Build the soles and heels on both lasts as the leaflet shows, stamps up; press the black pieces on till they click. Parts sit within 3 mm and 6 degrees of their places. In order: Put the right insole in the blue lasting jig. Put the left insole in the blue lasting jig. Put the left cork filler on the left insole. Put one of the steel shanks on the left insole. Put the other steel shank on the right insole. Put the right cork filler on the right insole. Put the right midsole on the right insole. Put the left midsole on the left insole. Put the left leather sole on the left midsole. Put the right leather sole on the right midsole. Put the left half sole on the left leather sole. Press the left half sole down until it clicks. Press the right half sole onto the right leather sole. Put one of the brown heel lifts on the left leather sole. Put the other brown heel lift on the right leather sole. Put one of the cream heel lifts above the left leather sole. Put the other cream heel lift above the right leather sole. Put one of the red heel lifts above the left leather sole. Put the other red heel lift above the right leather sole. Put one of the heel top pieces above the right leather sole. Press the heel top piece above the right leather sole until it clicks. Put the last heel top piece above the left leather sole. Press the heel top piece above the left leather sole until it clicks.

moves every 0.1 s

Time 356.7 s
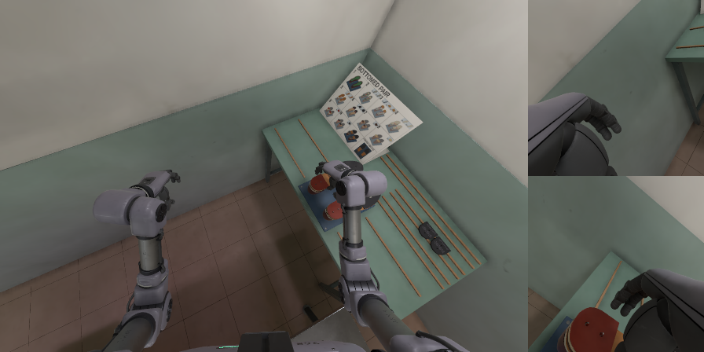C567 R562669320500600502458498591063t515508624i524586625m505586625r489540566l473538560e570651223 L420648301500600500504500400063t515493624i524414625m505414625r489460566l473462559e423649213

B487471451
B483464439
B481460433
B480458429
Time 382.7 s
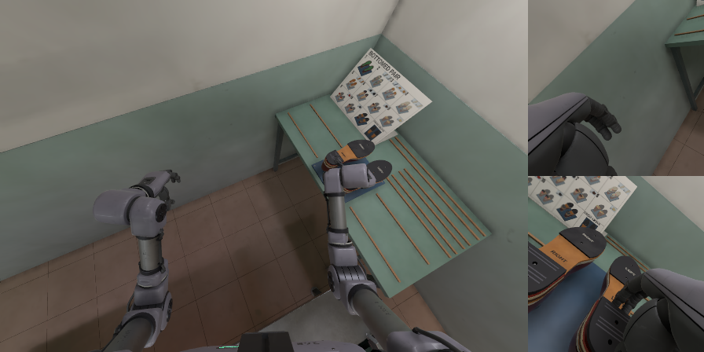C567 R593674319500600499590501543061t515510624i524585625m505585625r488543556l472540551e561650231 L420648301500600500504500400063t515493624i524414625m505414625r489460566l473462559e422649213

hold
R500501500
hold
Rt503524497
Rt502518499i500491500m500490499
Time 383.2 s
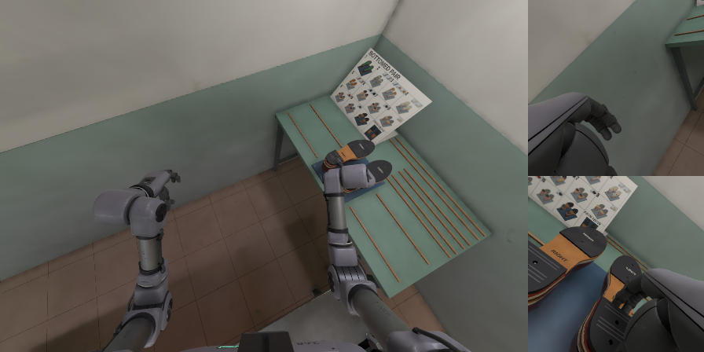C567 R593675319500600499590501543060t514510624i524585625m505585625r488543556l472540551e561650231 L420648301500600500504500400063t515493624i524414625m505414625r489460566l473462559e422649213

Rt501506500i500497500m500497500
Rt499500500i500501500m500501500
Rt499500500
Rt499500500i500501500m500501500
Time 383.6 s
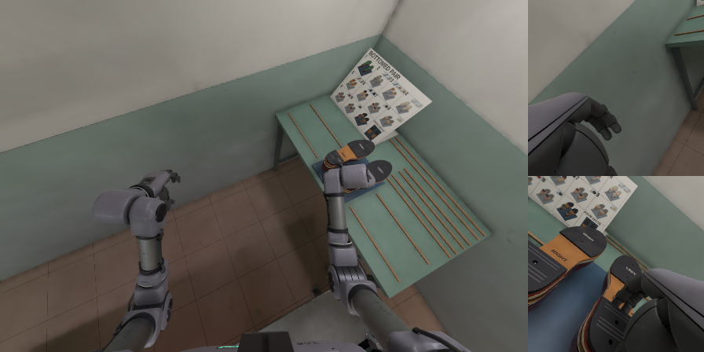C567 R593675319500600499590501543064t514508624i524587625m505587625r488543556l472540551e561650231 L420648301500600500504500400063t515493624i524414625m505414625r489460566l473462559e422649213

R500500500t500499500
Rt500497500i500503500m500503500
Rt501492500i501507500m500507500r500499503l500499502
Rt501493500r500498506l501498505
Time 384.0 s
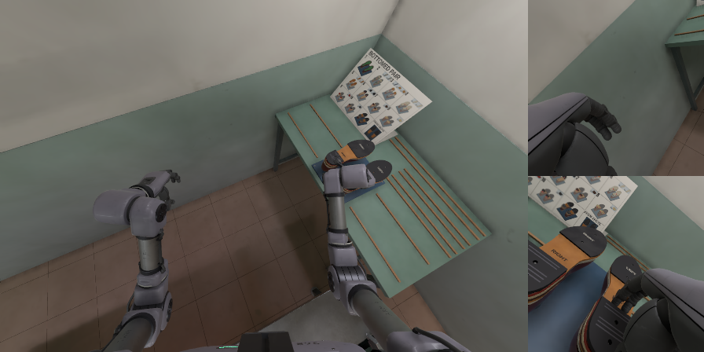C567 R593675319500600499590501543074t514503624i525592625m505592625r488542557l472539552e561650231 L420648301500600500504500400063t515493624i524414625m505414625r489460566l473462559e422649213

Rt501496500i500502500m500503500r500497507l501498506
Rm500499500r500498506l500499505
Rr500499504l500500503
Rt500501500r500500503l500500502
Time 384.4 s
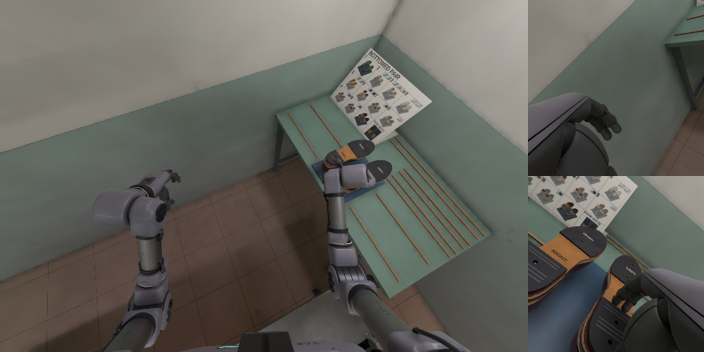C567 R593675319500600499590501543077t515501624i525593625m505593625r489540565l473538558e561650231 L420648301500600500504500400063t515493624i524414625m505414625r489460566l473462559e422649213

hold
hold
R500493499501500500500t500503500i500497500m500497500
R499487499t500506500i499493500m500493500
R499490499t500509500i499490500m500490500
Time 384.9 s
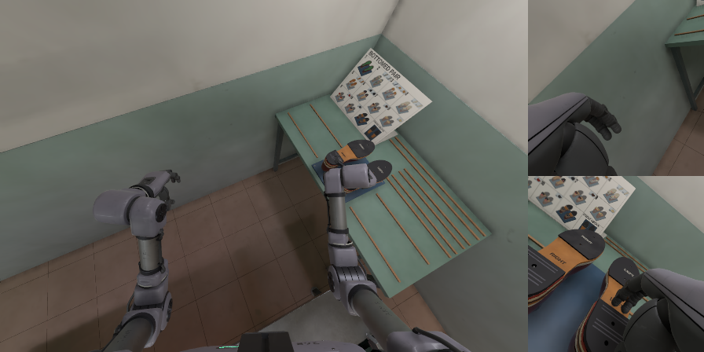C567 R593672319500600500590500543071t515504624i524589625m505590625r489540566l473538559e561650231 L420648301500600500504500400063t515493624i524414625m505414625r489460566l473462559e422649213

Rt500511500i499489500m500489500
R500500500t500511500i499489500m500489500
Rt500510500i500495500m500495500
Rt500503500i500495500m500495500
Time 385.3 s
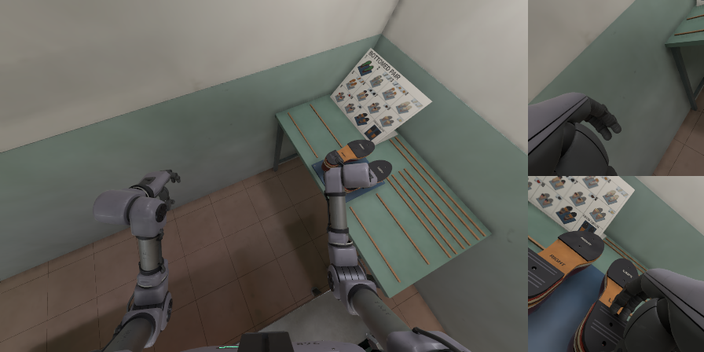C567 R593671319500600500590500543045t515517624i523577625m505577625r489540566l473538559e561650231 L420648301500600500504500400063t515493624i524414625m505414625r489460566l473462559e422649213

Rt500503500i500497500m500497500
Rt500501500i500498500m500498500
Rt501509498i500495499m500495498r500500499l500500499
Rt500502500i500499500m500499500r500500501l500500501
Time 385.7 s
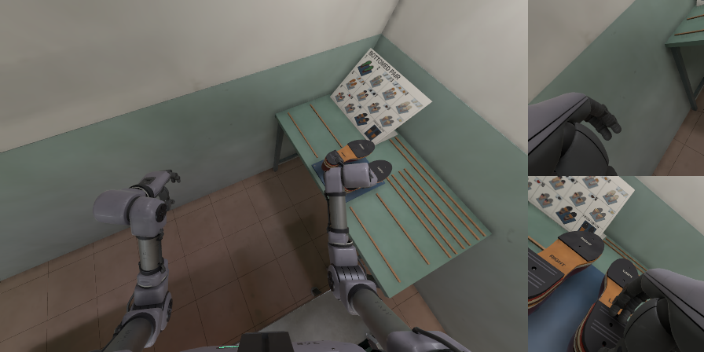C567 R593671319500600500590500543040t515519624i523574625m505574625r489540566l473538559e561650231 L420648301500600500504500400063t515493624i524414625m505414625r489460566l473462559e422649213

R500503500t500506499i500496499m500496499r500500499l500499500
R500507500t500497501i500502501m500502501r500500501l500500501
R500510500
R499513499
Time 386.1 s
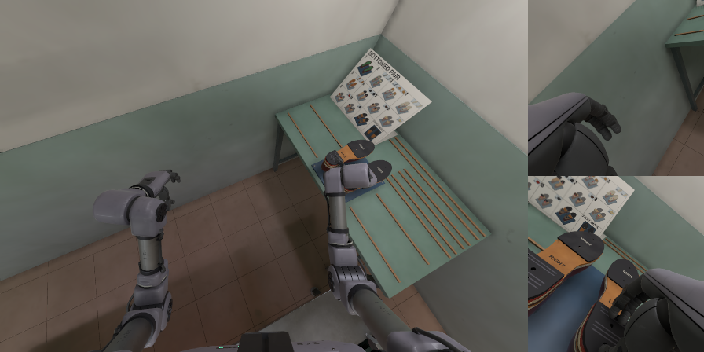C567 R593672319500600501590500543034t514522624i523570625m505572625r489540566l473538560e561650231 L420648301500600500504500400063t515493624i524414625m505414625r489460566l473462559e422649212

R498517498t501498501
R498519498i500505501
hold
Ri501507501m500503501
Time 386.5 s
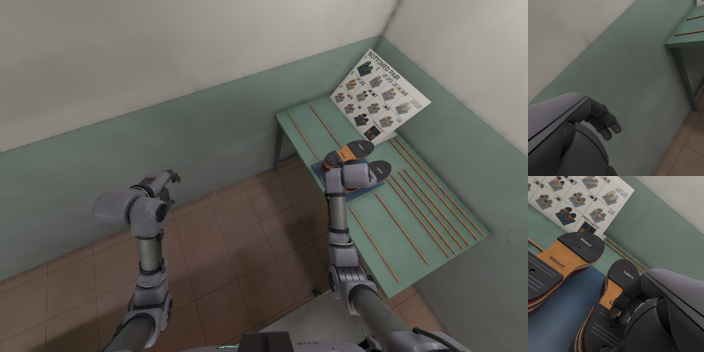C567 R594672320499600501590500543036t514519624i522569625m505571625r489540566l473538560e562650231 L420648301500600501504500400063t515493624i524414625m505414625r489460566l473462559e422649212

R497514496i501508500
R497510496i501509501
R497505497t503500501i501509501m500503502
R498501497
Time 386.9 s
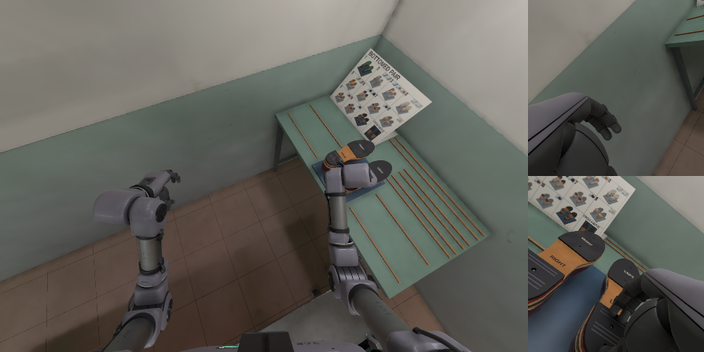C567 R593672319499600500590501543037t514522624i523574625m505574625r489540566l473538560e562650231 L420648301500600500504500400063t515493624i524414625m505414625r489460566l473462559e422649212

R499500498t503498500m500502501
Ri500499500
Rt499500499i500496499
Ri500495500
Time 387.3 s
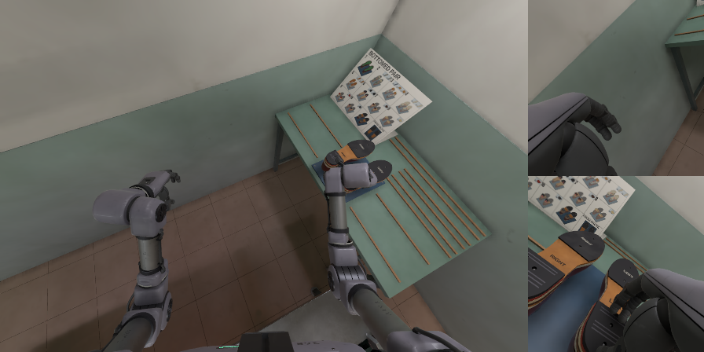C567 R593672319500600500590500543041t517520624i523577625m505575626r489540566l473538560e561650231 L420648301500600500504500400063t515493624i524414625m505414625r489460566l473462559e422649213

R499500498500499500500t498497500i500499500m500503500
R496494494500493500500t499494500i500505500m500508500
R492488490500485500500t499491500i501508500m500512499
R487480484500476500500t500489500i501510500
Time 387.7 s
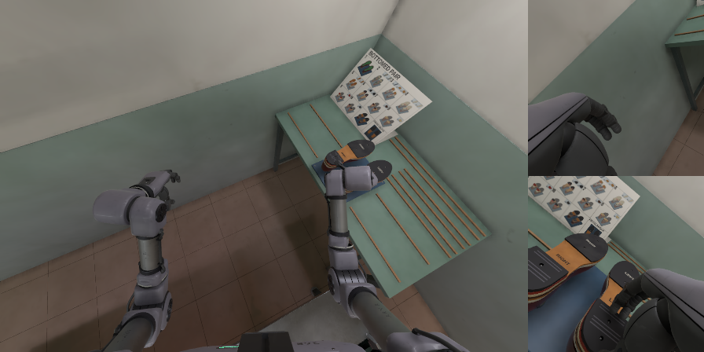C567 R591669317500600500585500552051t515515624i523579625m505582626r489540566l473538560e561650228 L420648301500600500504500400063t515493624i524414625m505414625r489460566l473462559e422649213

R484474479500469500500t500488500i501511500m500508500
R483471476500466500500t500488500i501511500m500508500
R482470476500465501500t500489500i501511500m500510500
R482470477500465501500t500489500i501511500m500511500
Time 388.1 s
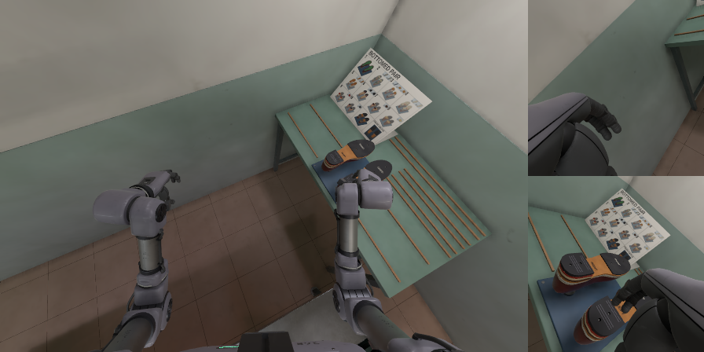C567 R584658308500600500553500585078t515500624i525594626m505593625r489540566l473538560e565652218 L420648301500600500504500400063t515493624i524414625m505414625r489460566l473462559e422649213

R482470476500465501500t500489499i501508500m500511500
R483473478499468500500t500491499i501508499m500509500
R485477481499472500500
R488482486499479501500
